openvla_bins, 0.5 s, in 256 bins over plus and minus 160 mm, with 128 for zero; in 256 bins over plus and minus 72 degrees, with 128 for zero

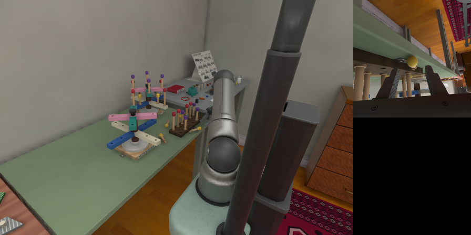R 176 33 1197, -72 69 -7, 48 42 -78, 45. Base. Camera 618, 4 -89 -46

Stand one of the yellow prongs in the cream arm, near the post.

118 138 126 128 127 128 104 128 128 128
